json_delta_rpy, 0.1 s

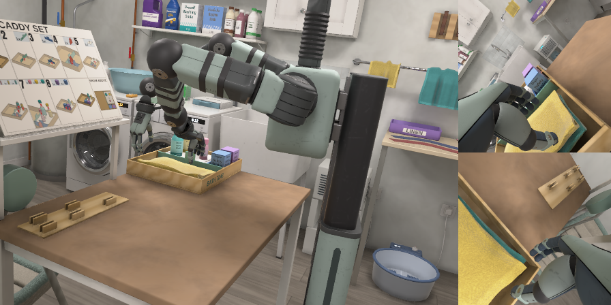R 580 -139 115, -6 -42 -90, 17 89 -43, 53, tips 13 7 105, 20 72 105, 5 72 106, -8 33 55. L 381 -111 115, -4 -20 -98, 19 96 -21, 51, tips 13 -8 105, 18 -71 105, 3 -72 105, -11 -72 102. Base. Camera -5 1128 480, 21 -95 -25, -96 -25 12

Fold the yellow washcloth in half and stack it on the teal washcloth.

{"right": {"position": {"x": -1.9, "y": -0.4, "z": 0.8}, "rotation": {"roll": 0.4, "pitch": 0.0, "yaw": 0.0}, "grip": 0.67, "index": {"index_x": 0.0, "index_y": 1.4, "index_z": 0.0}}, "left": {"position": {"x": -1.6, "y": 0.0, "z": 0.2}, "rotation": {"roll": 0.2, "pitch": -0.1, "yaw": 0.0}, "grip": 0.65}}
